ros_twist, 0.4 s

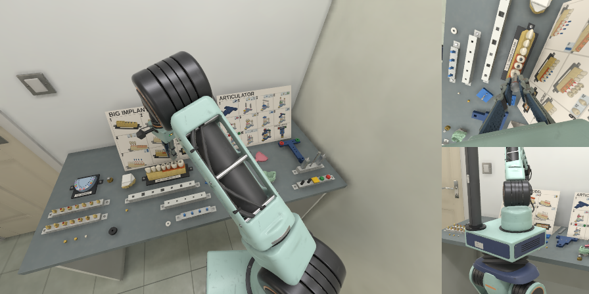R 504 341 140, 0 0 -100, 67 75 0, 17. Base. Camera -1 133 741, 67 -2 -74, -3 -100 0

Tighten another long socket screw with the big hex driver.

twist: {linear: {x: 0.002, y: 0.003, z: -0.002}, angular: {x: 0.01, y: -0.01, z: 2.02}}
gripper: {position: 0.000}
cmd_vel: {linear: {x: 0.000, y: 0.000}, angular: {z: 0.000}}
